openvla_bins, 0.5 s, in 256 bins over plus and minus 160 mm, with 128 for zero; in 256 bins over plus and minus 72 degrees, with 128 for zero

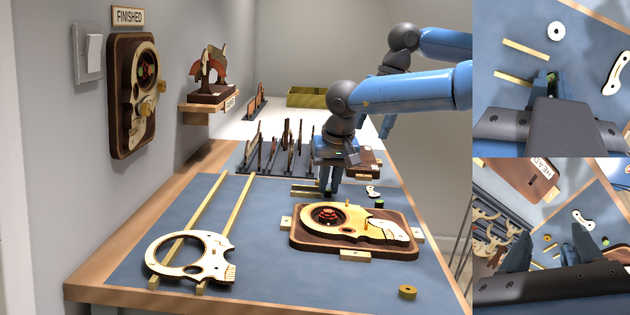R 327 -69 1224, -29 93 23, 68 37 -64, 62. L 209 65 1139, -4 82 57, 100 2 4, 16. Camera 371, 3 -97 -25

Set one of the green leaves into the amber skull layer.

128 128 128 128 128 128 167 125 116 104 128 129 128 33
